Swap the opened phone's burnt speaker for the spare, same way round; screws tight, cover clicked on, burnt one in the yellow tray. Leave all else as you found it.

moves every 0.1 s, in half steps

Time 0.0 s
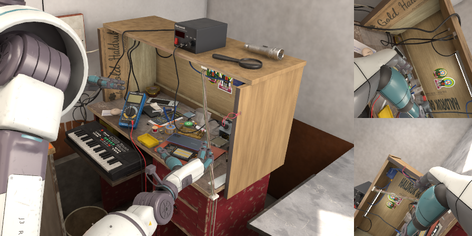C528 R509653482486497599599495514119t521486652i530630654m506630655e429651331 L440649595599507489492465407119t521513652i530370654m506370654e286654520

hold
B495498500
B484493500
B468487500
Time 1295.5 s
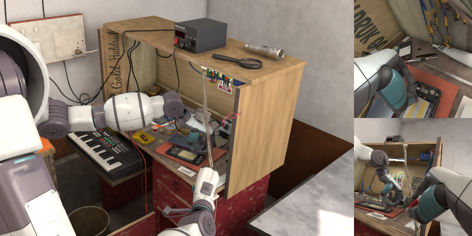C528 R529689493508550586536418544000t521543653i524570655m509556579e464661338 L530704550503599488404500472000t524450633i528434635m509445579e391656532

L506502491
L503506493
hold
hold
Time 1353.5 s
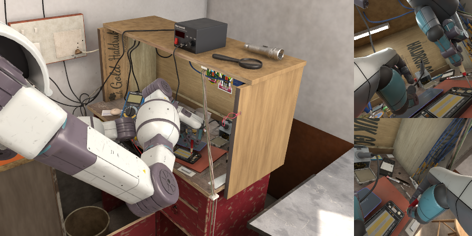C528 R520683538509600504595493470000t521544652i524570655m509556579e486651430 L510692568573566521442574466000t524455633i527428636m509446592e346672520

R502494499499456498500e539490451
R503498501497416499500
R505498497500394500500e579472379
R505498497502388503500
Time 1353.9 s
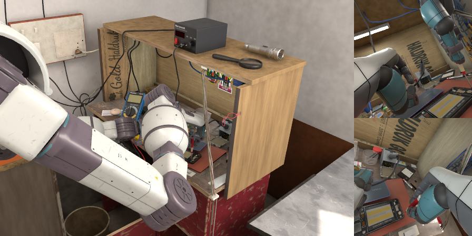C528 R520683538507600506598492517000t521544652i524570655m509556579e496648416 L510692569573566521442574466000t524455633i527428636m509446592e346672520

R503498498502388503500e575450384
R503498501502388503500
R504498502503398505500
R504500502504406507500e557432451
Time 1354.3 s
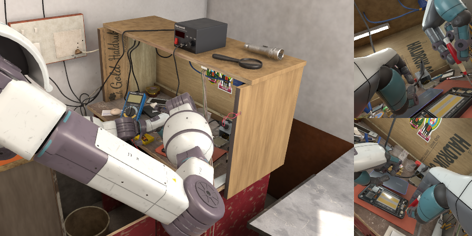C528 R521683538500600507553494585000t521544652i524570655m509556579e510637398 L510692568573566521442574466000t524455633i527428636m509446592e346672520

R506500501504428507500
R507496500505460504500
hold
hold
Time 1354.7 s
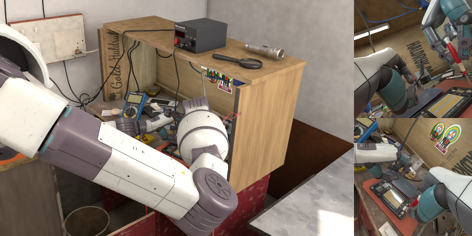C528 R521683538497600509529493595000t521544652i524570655m509556579e516629394 L510692568573566521442574466000t524455633i527428636m509446592e346672520

R498498501
hold
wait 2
R498500501
hold
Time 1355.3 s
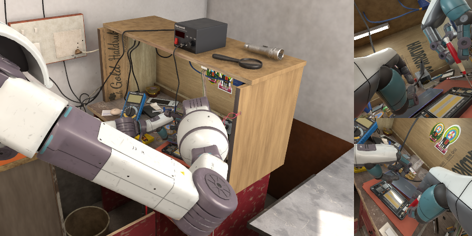C528 R521682539496600509530492595000t521544652i524570655m509556579e516629394 L510692568573566521442574466000t524455633i527428636m509446592e346672520

hold
hold
R500502500
hold
R500504500
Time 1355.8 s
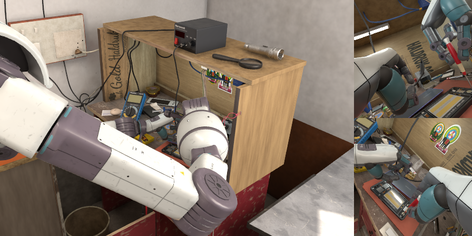C528 R521683539496600509530492595000t521544652i524570655m509556579e516629394 L510692568573566521442574466000t524455633i527428636m509446592e346672520

R502504499
R501506497
R499506498
hold
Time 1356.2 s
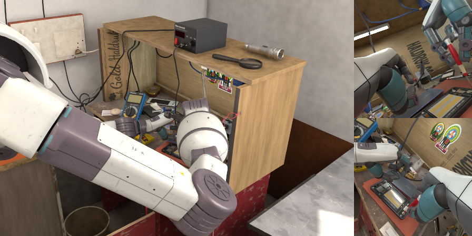C528 R521683538496599509530492595000t521544652i524570655m509556579e516630394 L510692568573566521442574466000t524455633i527428636m509446592e346672520

Rt503513497
hold
hold
R500504500500524500500
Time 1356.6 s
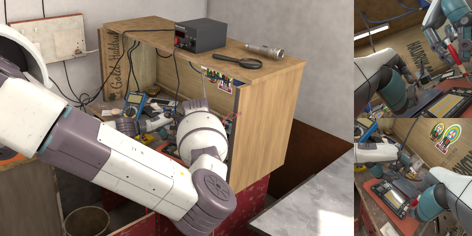C528 R521683538496600509531492595000t522544653i524570655m509556579e516630394 L510692568573566521442574466000t524455633i527428636m509446592e346672520

R499504498500552500500
R494504499500576500500
R494504499499590498500e446564545
R493504500499598498500
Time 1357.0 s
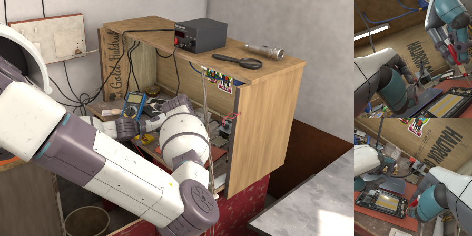C528 R521683538499599510569493572000t522544653i524570655m509556579e508640398 L510692568573566521442574466000t524455633i527428636m509446592e346672520

R496502501498600497500e436554585
R497502502498600497500
R497504502498600497500e433532610
R494502502496596498500
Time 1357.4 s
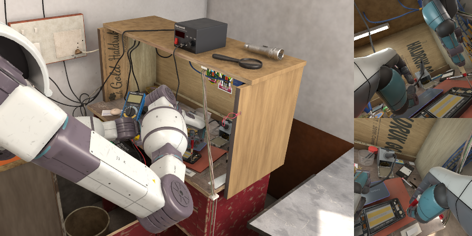C528 R520684538506599509600494502000t522544653i524570655m509556579e494650416 L510692568573566521442574466000t524455633i527428636m509446592e346672520

R496502501495586496500
R497502502495556496500
R498498501496524498500
R502496499
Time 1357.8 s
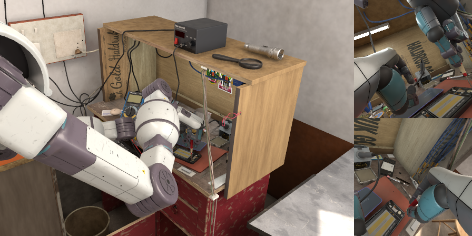C528 R520684538508600505595493470000t522543653i524570655m509556579e486652430 L510692569573566521442574466000t524455633i527428636m509446592e346672520

R502492499499494498500
R502492499499456498500e538490452
R502496499499416498500e566482403
R505498497500394500500
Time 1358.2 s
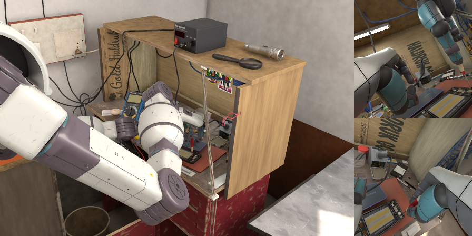C528 R520682538508600505600492498000t522543653i524570655m509556579e492649421 L510692569573566521442574466000t524455633i527428636m509446592e346672520

R504500495502388503500e577464376
R503500498502388503500
R504498499502388503500e574440402
R504498502503396505500
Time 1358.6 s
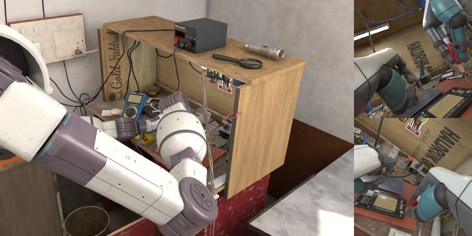C528 R521682538502600508565493576000t522543653i524570655m509556579e507640400 L510692568573566521442574466000t524455633i527428636m509446592e346672520

R506500501503406505500
R506500501504428507500
R504496499503462505500
hold
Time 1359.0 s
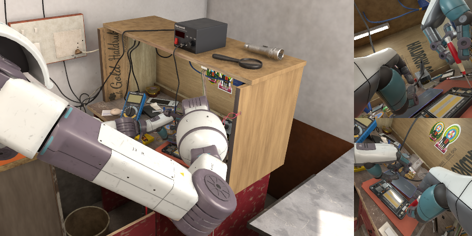C528 R521682538497600508530493595000t522543653i524570655m509556579e515630394 L510692568573566521442574466000t524455633i527428636m509446592e346672520

R497500499502498503500
hold
hold
R501502497
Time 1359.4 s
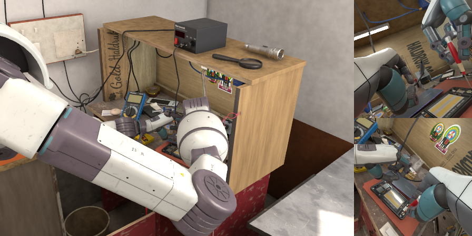C528 R521682538496600509530493595000t522543653i524570655m509556579e515630394 L510692568573566521442574466000t524455633i527428636m509446592e346672520

Re504494495
R499502496
hold
R500502500
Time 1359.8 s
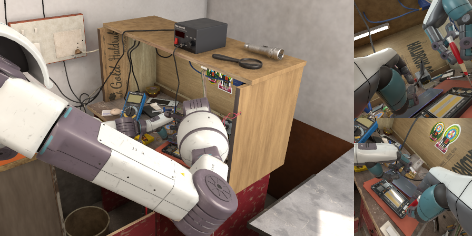C528 R521683538496600509530493595000t522543653i524570655m509556579e516629393 L510692568573566521442574466000t524455633i527428636m509446592e346672520

R501502502
R501504502
R500506500
hold
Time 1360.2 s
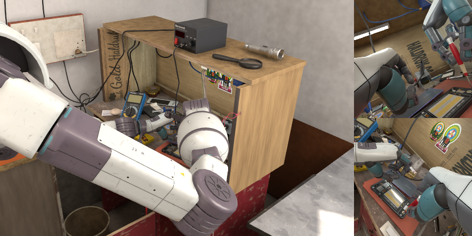C528 R521683538496599509530493595000t522543653i524570655m509556579e516630393 L510692568573566521442574466000t524455633i527428636m509446592e346672520

hold
R497502499500524500500
R496504498500552500500
R492504498500576500500
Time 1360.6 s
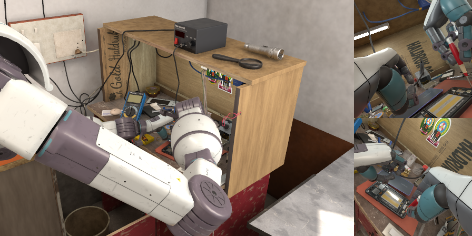C528 R521683537497599510550493586000t522543653i524570655m509556579e513634394 L510692568573566521442574466000t524455633i527428636m509446592e346672520

R494502499499590498500
R491502501499598498500e436562567
R492502503498600497500e435552587
R493502504498600497500e432544601
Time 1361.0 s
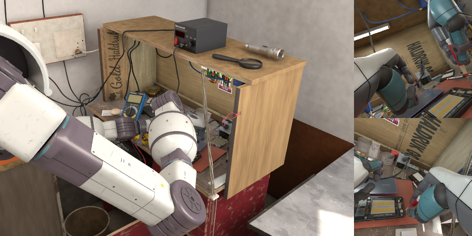C528 R520684537503599510593494536000t522543653i524570655m509556579e501646405 L510692568573566521442574466000t524455633i527428636m509446592e346672520

R493502504496598498500e430536612
R495502503496596498500e430524617
R495502503495588496500
R497500502495556496500
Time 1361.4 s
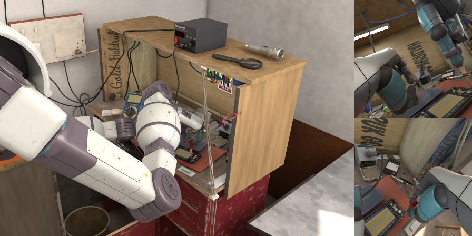C528 R519684538507600506597494474000t522543653i524570655m509556579e488652426 L510692568573566521442574466000t524455633i527428636m509446592e346672520

R498498501
R502494499t501514495
R502492499499494498500
R502492499500458500500e536492453
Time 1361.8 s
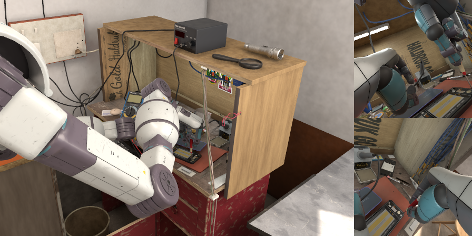C528 R519683538509600505596493475000t521544653i524570655m509556579e486652430 L510692568573566521442574466000t524455633i527428636m509446592e346672520

R503496498498418501500e566484403
R508498495498394501500
R507498496502388503500e577462376
R505500497503386505500e577450383
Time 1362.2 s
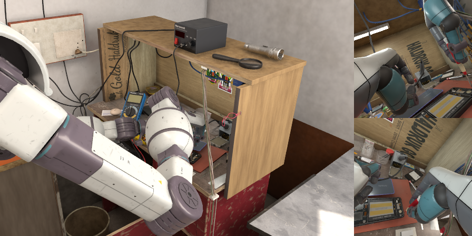C528 R520682537504600507589493545000t521544653i524570655m509556579e500646410 L510692568573566521442574466000t524455633i527428636m509446592e346672520

R506498498503388505500
R506500501503398505500
R507498503503408505500
R507498503503428505500e544442476
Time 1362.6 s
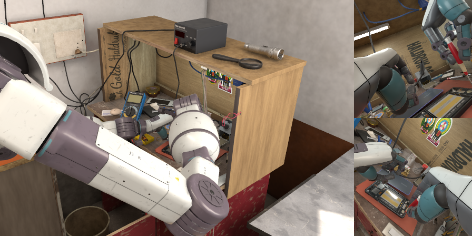C528 R521683538498600507540495592000t521544653i524570655m509556579e512635396 L510692568573566521442574466000t524455633i527428636m509446592e346672520

R506498501503460505500
hold
hold
hold
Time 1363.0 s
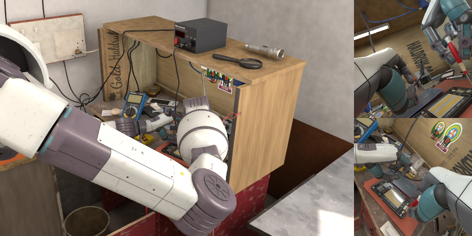C528 R521682538496600507530495595000t521544653i524570655m509556579e515630394 L510692568573566521442574466000t524455633i527428636m509446592e346672520

hold
R501502502
R499502503
R499504503
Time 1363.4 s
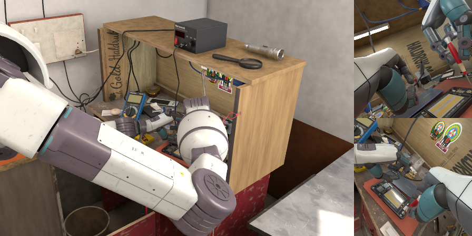C528 R521683538495600507530494595000t521544653i524570655m509556579e515630395 L510692568573566521442574466000t524455633i527428636m509446592e346672520

hold
R500504500t503513496
R500504500
hold
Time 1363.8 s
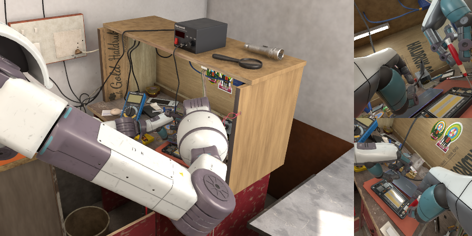C528 R521683538495600508530494595000t521544653i524570655m509556579e515630395 L510692568573566521442574466000t524455633i527428636m509446592e346672520

R500502500
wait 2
R499502498500524500500
R496504498500550500500
R494504499500576500500
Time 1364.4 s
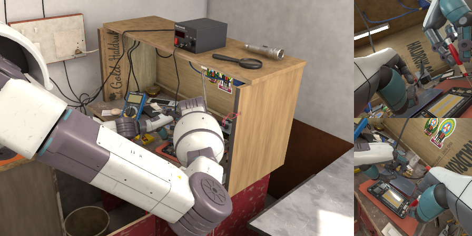C528 R521683538495600508540495592000t522544653i524570655m509556579e513634395 L510692568573566521442574466000t524455633i527428636m509446592e346672520

R494504499499590498500
R496502501498598497500e439560564
R496502501498600497500
R495502503498600497500e436542596
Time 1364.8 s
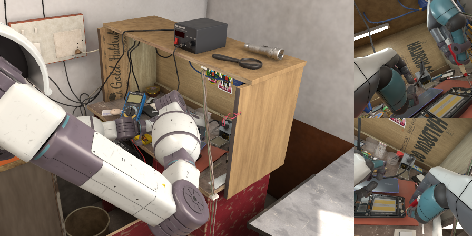C528 R520684538500600509590496544000t522544653i524570655m509556579e501646406 L510692568573566521442574466000t524455633i527428636m509446592e346672520

R494502502498598497500
R497502502495596496500
R497502502496588498500e438510607
R495500503496556498500
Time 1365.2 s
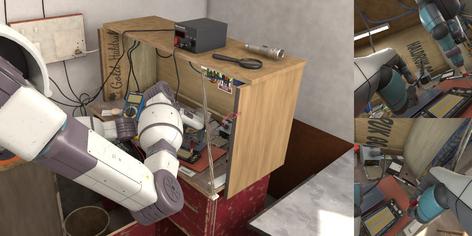C528 R520684538505600507598496480000t522544653i524570655m509556579e488652426 L510692568573566521442574466000t524455633i527428636m509446592e346672520

R498496501
R502494499496504498500
R502490499497494499500
R501492502499458498500
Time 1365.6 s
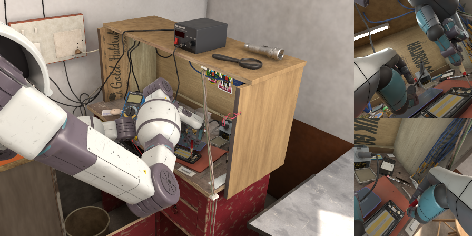C528 R520683537507600505595495471000t522544653i524570655m509556579e487651430 L510692568573566521442574466000t524455633i527428636m509446592e346672520

R503496501500416500500e561488406
R505500497500392500500
R507498496501388502500e579462379
R503498498502388503500e576450389
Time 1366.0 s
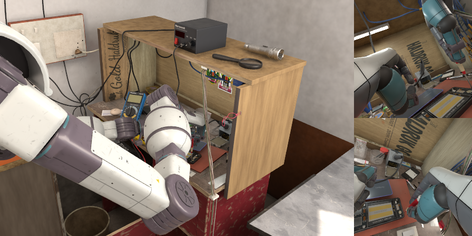C528 R520682538505600506596494527000t522544653i524570655m509556579e500646410 L510692568573566521442574466000t524455633i527428636m509446592e346672520

R504498502503388505500
R504498502503396505500
R504500502503404505500
R506500501503428505500e541444476
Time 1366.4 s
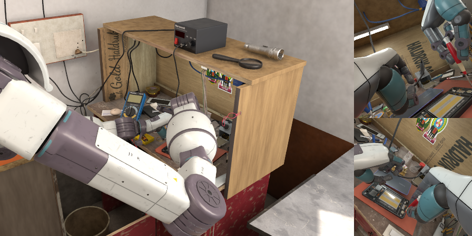C528 R521683538498600506545496589000t522544653i524570655m509556579e512634397 L510692568573566521442574466000t524455633i527428636m509446592e346672520

R506498501503462505500
hold
hold
hold
